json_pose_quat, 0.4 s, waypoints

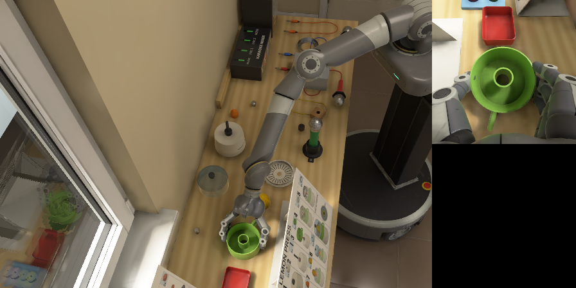R 836 282 46, 43 49 -76, 76 -65 1, 118, tips 0 -73 176, 30 64 178, 0 68 178, -30 64 178. Base. Camera 998 915 1595, -11 -56 -82, -93 34 -11
{"arm": {"position": [0.836, 0.282, 0.046], "rotation": [0.142, -0.850, -0.396, -0.318], "gripper": 0.118, "thumb": [0.000, -0.073, 0.176], "index": [0.030, 0.064, 0.178], "middle": [0.000, 0.068, 0.178], "ring": [-0.030, 0.064, 0.178]}, "base": [0.000, 0.000, 0.000]}

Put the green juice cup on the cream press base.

{"arm": {"position": [0.845, 0.231, 0.097], "rotation": [0.144, -0.848, -0.400, -0.317], "gripper": 0.103, "thumb": [0.000, -0.042, 0.176], "index": [0.030, 0.045, 0.178], "middle": [0.000, 0.051, 0.179], "ring": [-0.030, 0.045, 0.178]}}
